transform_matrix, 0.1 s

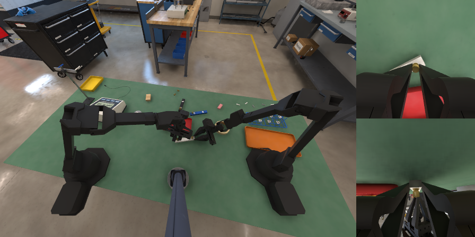R 224 -101 867, -12 82 -57, -99 -15 -1, 19. L 209 3 885, 0 0 -100, 39 92 1, 11. Head 0 55. Camera -88 0 1508, 57 0 -82, 0 -100 0
right matrix: 0.091 -0.988 -0.121 0.224 -0.559 -0.151 0.815 -0.101 -0.824 -0.006 -0.566 0.867; gripper: 0.019
left matrix: -0.922 0.388 0.005 0.209 0.388 0.922 0.004 0.003 -0.003 0.005 -1.000 0.885; gripper: 0.011
head: 0.000 0.960

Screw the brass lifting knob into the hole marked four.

right matrix: 0.091 -0.988 -0.122 0.224 -0.559 -0.152 0.815 -0.101 -0.824 -0.006 -0.566 0.867; gripper: 0.009
left matrix: -0.662 0.750 0.002 0.208 0.750 0.662 0.003 0.003 0.001 0.003 -1.000 0.885; gripper: 0.001
